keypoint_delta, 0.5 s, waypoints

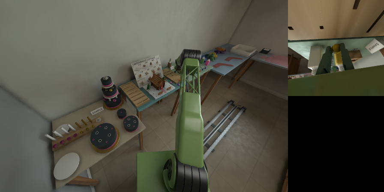R 498 739 1180, 30 86 40, -80 0 61, 25. Base. Camera 1633, 0 71 70, 100 0 0

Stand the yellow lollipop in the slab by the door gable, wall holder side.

R441495460478501512517501482 B500499500
